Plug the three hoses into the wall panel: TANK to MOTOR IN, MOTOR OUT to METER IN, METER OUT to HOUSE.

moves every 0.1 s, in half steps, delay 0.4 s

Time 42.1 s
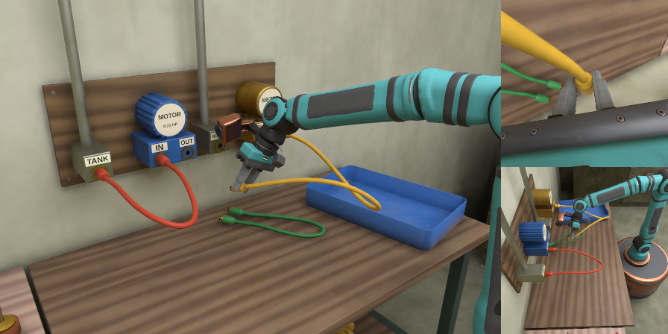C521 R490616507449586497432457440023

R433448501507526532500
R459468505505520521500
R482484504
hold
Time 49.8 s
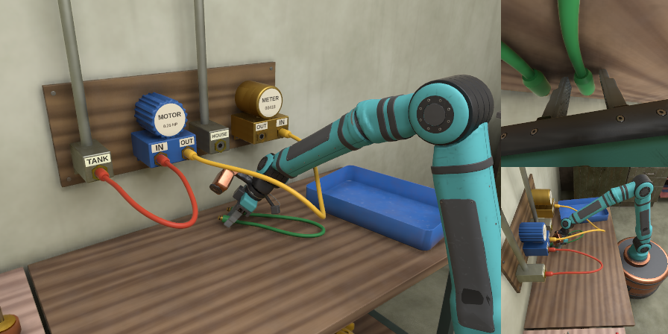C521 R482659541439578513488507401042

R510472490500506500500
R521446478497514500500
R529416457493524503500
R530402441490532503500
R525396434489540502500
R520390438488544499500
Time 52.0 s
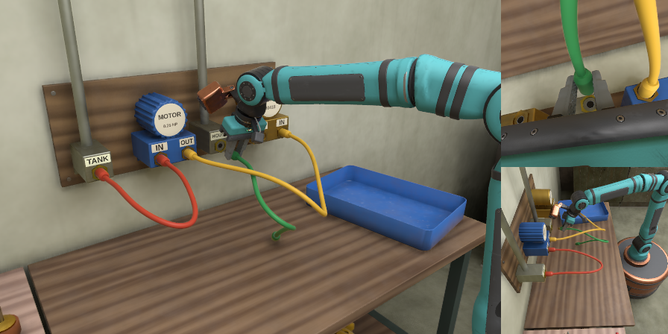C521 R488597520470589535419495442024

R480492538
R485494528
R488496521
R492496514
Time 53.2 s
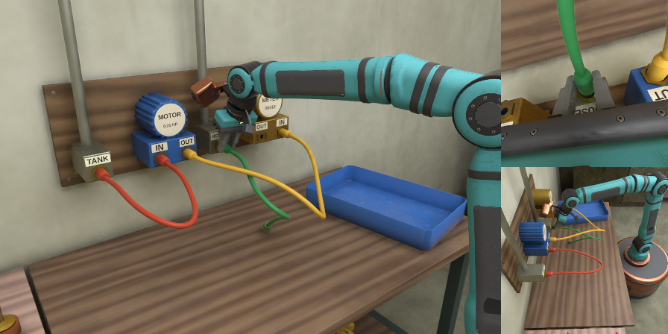C521 R482596530470590533419494442024

R485502521
hold
R486502519
R491500513
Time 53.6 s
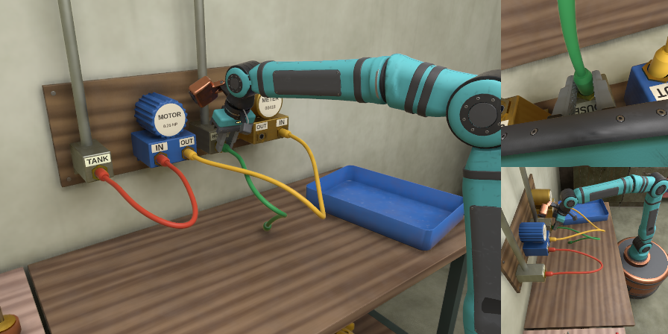C521 R481596532471590533419495442024

R496498505502498501500
R500498500
R502498497500498500500
hold
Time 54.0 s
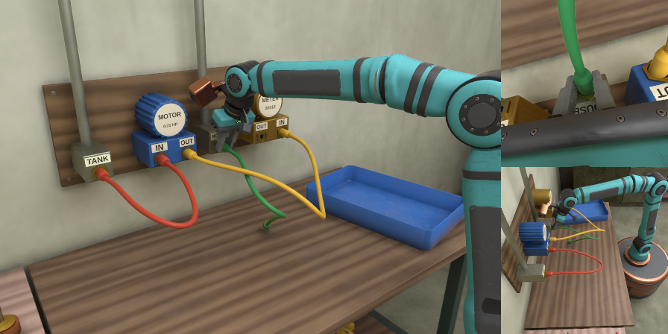C521 R481596532471590533419495442024

R504498498
hold
hold
R504498498500500500523
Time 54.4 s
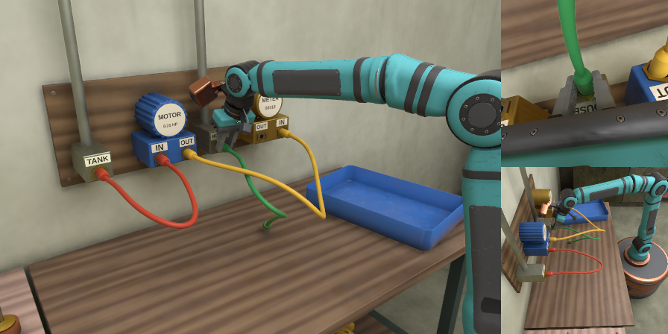C521 R481596532471590533419495442024

hold
hold
hold
R509486491
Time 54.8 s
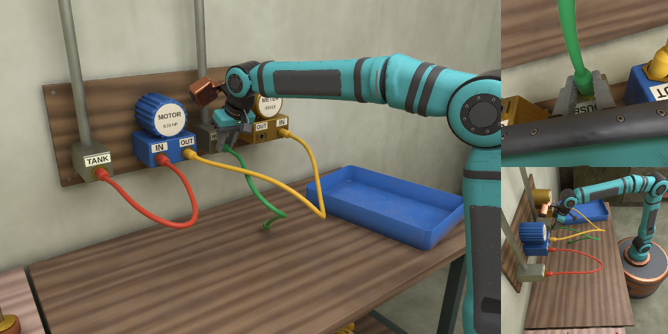C521 R481596532470590533419495442024

R522464479498500499500
R551456470493504500500
R587468471483510500500
R612504482476514500500
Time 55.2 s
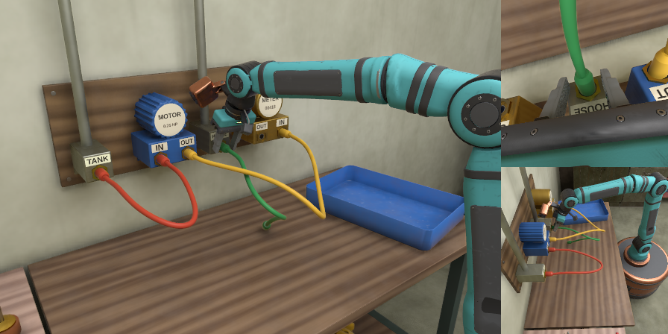C521 R481596531470590533419495442047

R619540489470516501500
R608572487470514498500
R593592481470512498500
R573606474472508495500
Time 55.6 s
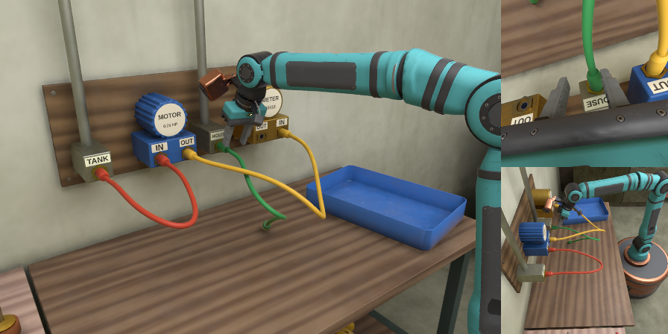C521 R491590527472592528417491445047

R553616467473504490500
R535622461473502486500
R520626458474498481500
R511626461478498476500
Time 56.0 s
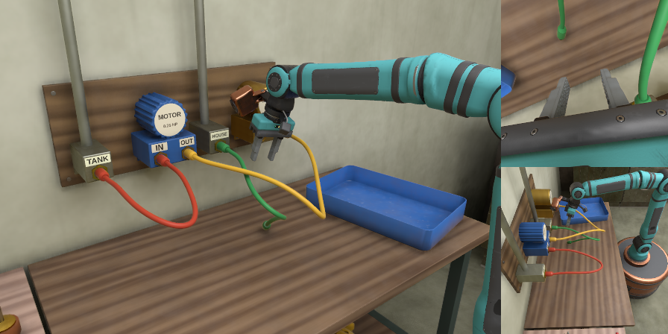C521 R510604524474596513413482455047

R502628467478498472500
R495610489481504472497
R491580526486516475500
R489538556492526484500
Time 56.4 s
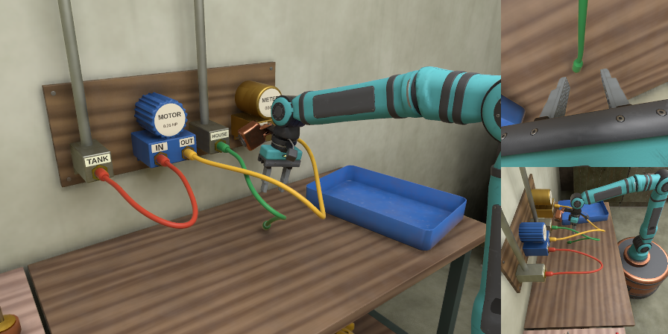C521 R516626518482598497411483458047

R487506569499532492500
R491490557503526500500
R495488531
hold
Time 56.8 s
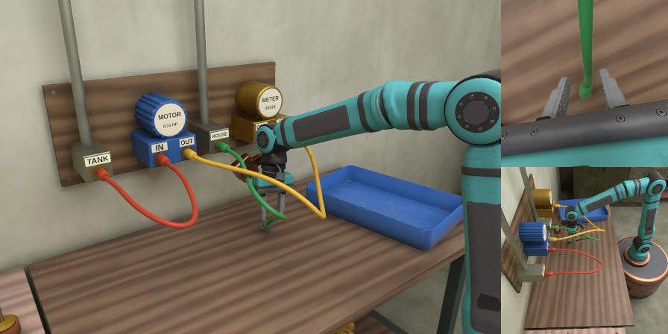C521 R515645518498599487407493464044

hold
hold
R499508492509506494500
R498518486517514490500
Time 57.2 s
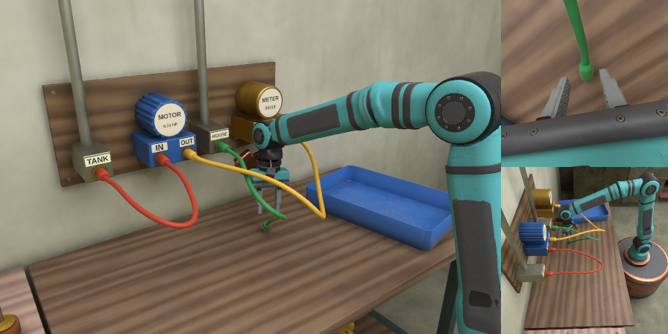C521 R513644527498599487403495478044

R496530482524518488500
R497538488523516489500
R498542496516510492500
R501542506508506496500
R503538510
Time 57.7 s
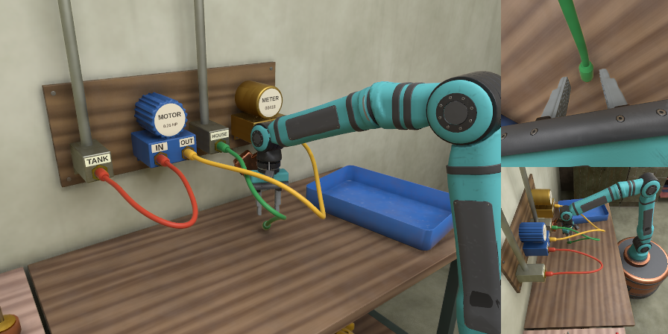C521 R513646526500600492402499481044

R503532510
R501518506
R500508503
hold
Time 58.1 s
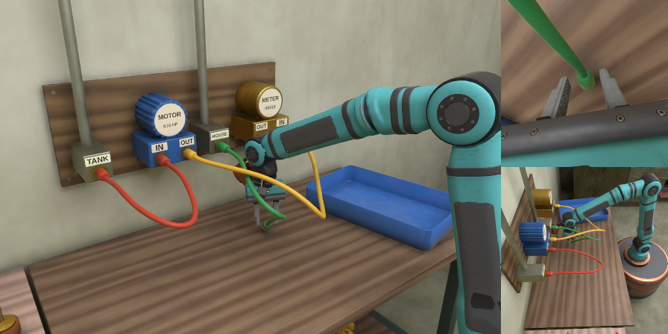C521 R512653525506600502401506489044

R501498498500500500460
R501496498500500500460
R501496498500500500460
hold
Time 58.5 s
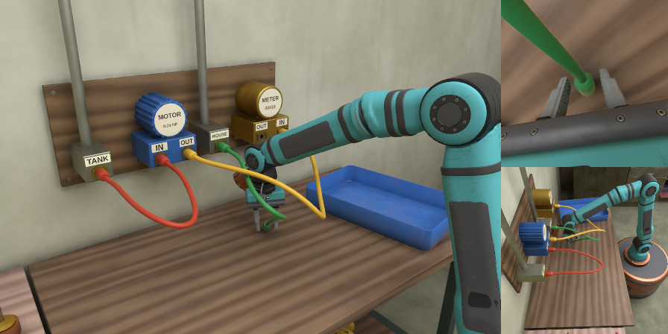C521 R512658526506600502401506489044

hold
hold
R507470500507494500500
R516444502514488501500
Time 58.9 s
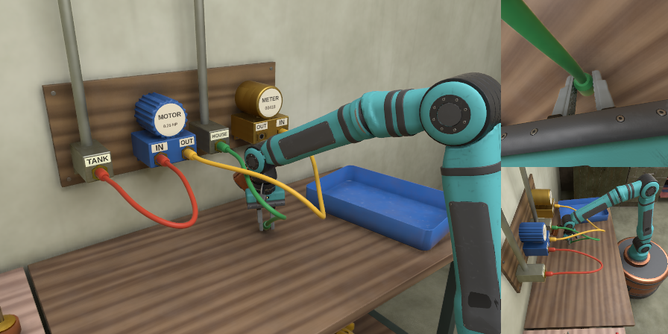C521 R512658526506600502401506489024

R529420504523480502500
R537420507530476502500
R538418512533472502500
R533414516535470503500
R521406522534470505500
R513398527534470507500
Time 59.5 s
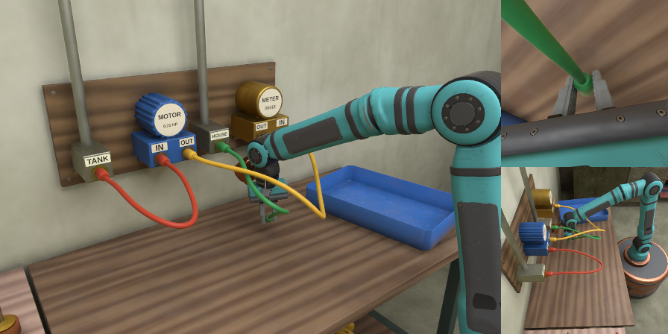C521 R515650527505599510402507484024

R507390532533468509500
R503384534533468509500
R502380536533468512500
R500382534531470512500
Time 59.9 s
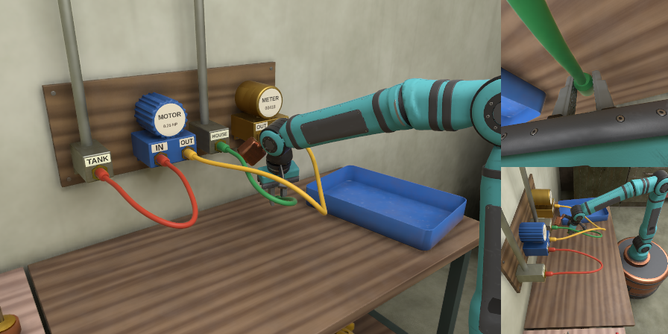C521 R521635530500595531406510468024

R496398536528472513500
R489422536522476511500
R487456528515484506500
R493480513
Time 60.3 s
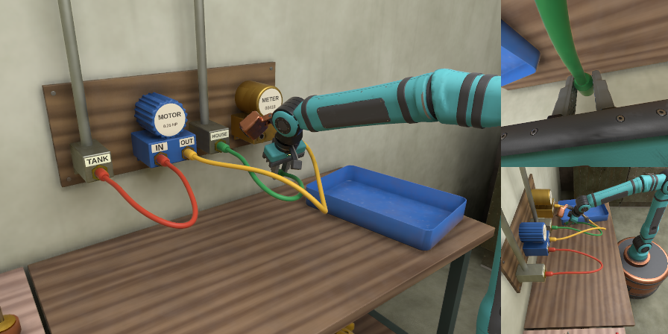C521 R521615536487587548413513453024

R499494502502498501500
hold
hold
R493488510
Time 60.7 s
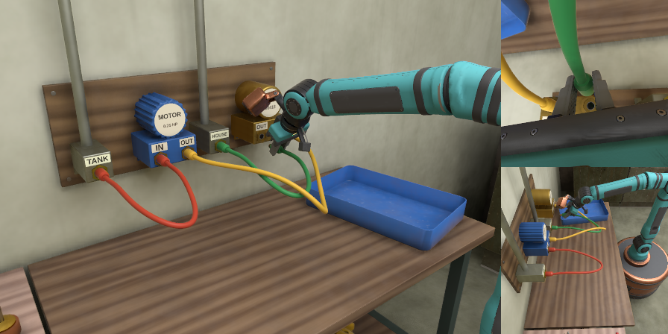C521 R520600542474578557420516442024

R486480522498498499500
R480478535
R479484536
R482490529
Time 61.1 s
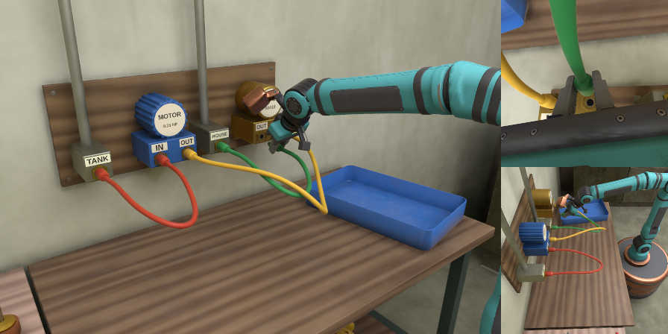C521 R519600543473577558420516442024

R486496519
R491496513
R492496511
R491498513
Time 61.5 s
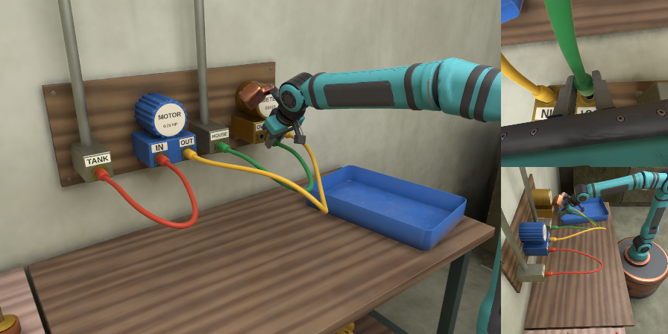C521 R517597547473578557420516442024

R489498515
R489500515502498501500
R487500518503498502500
R487500518
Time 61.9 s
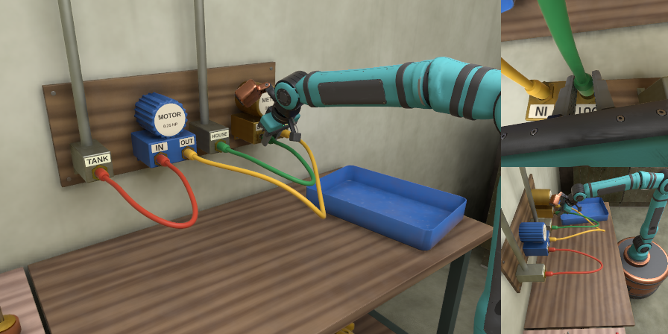C521 R514597551473578557420516441024

R485500521
R482502524502498504500
R482502524504498505500
R486502519
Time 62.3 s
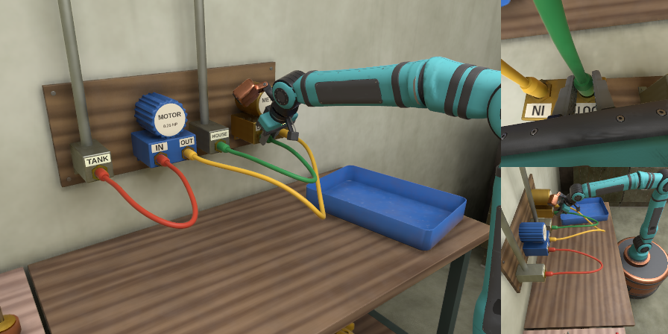C521 R512597553473577557420516442024

hold
R492500511503498502500
R496500505502498501500
R500498500500498500500
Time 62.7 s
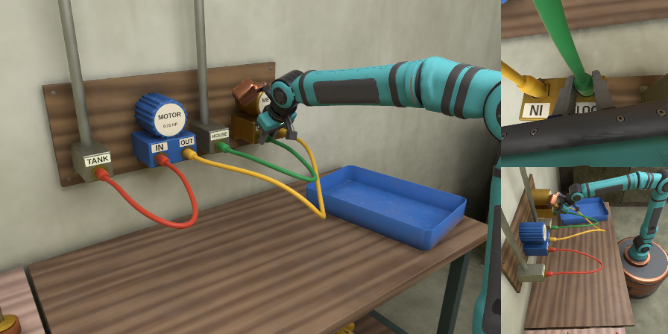C521 R512597554473578557420516442024

R502498497498498499500
R504498495
hold
hold
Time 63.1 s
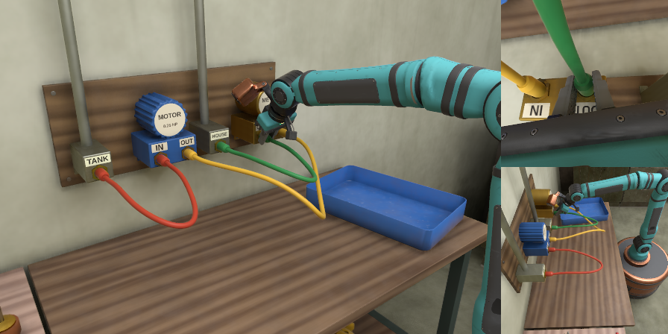C521 R512597554474578557420516442024

R502498497498500499523
hold
hold
R502498497500498500500
R505488489
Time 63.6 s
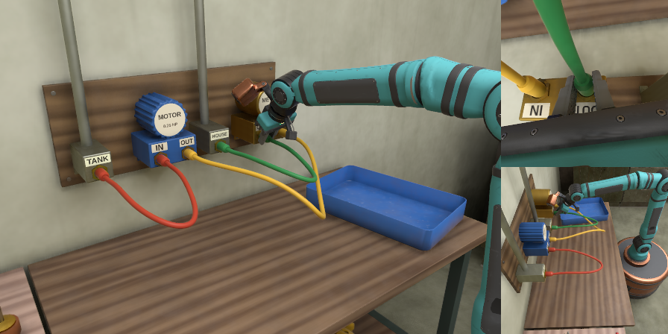C521 R512597554474578557420516442024

R514472473
R524452456
R533436440
R537430431
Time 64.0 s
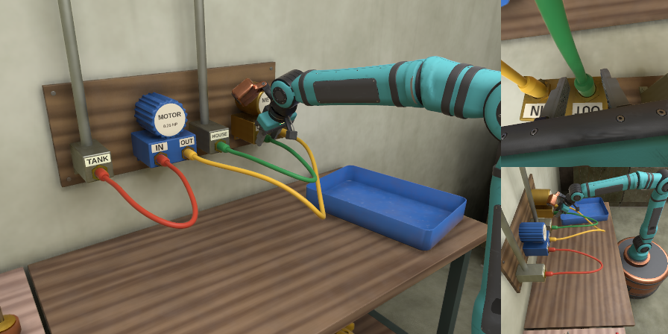C521 R512597554474578557420516442047

R539428429
R534436436
R527446448
R520462465
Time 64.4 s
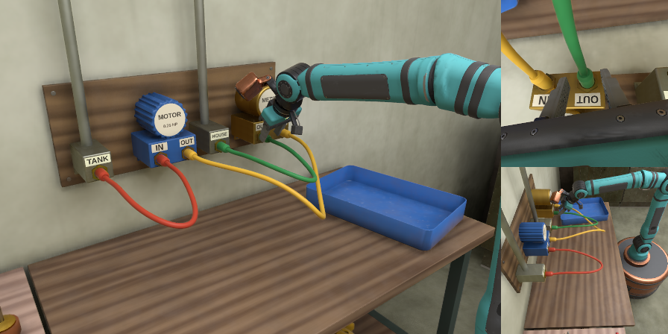C521 R515590548474578557420516441047

R511480481
hold
hold
hold
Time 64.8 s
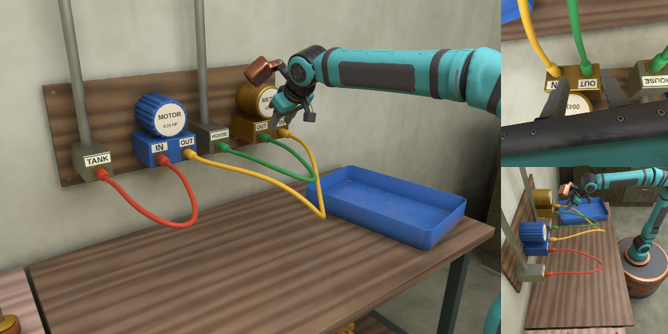C521 R521580537473578557420516441047

hold
hold
hold
hold
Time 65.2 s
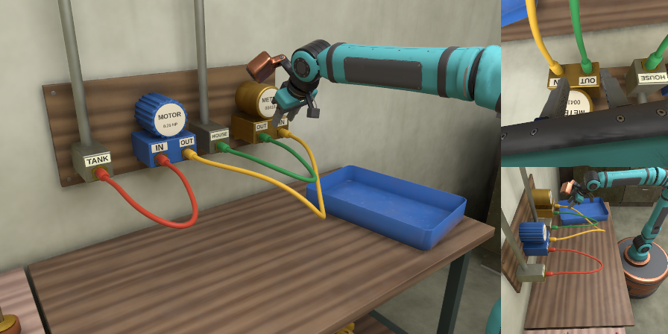C521 R523576534473578557420516441047

hold
hold
hold
hold
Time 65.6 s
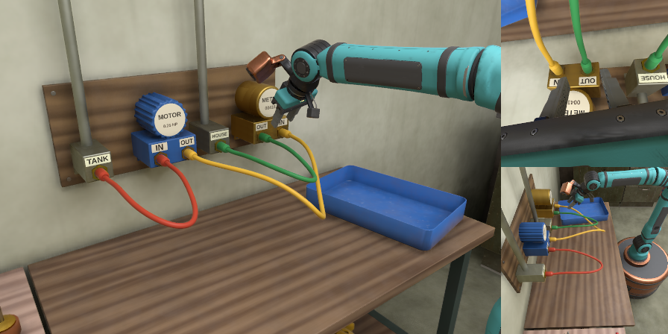C521 R522576534474578557420516441047

hold
hold
hold
hold
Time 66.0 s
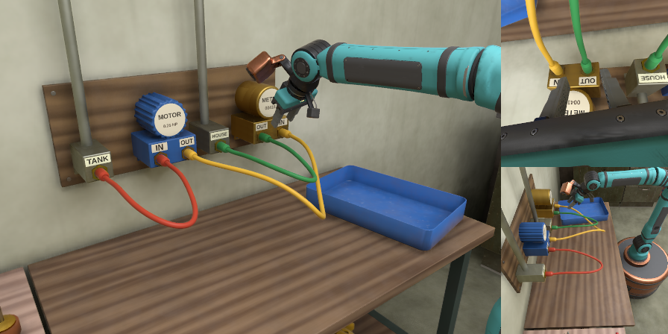C521 R522576534474578557420516441047

done
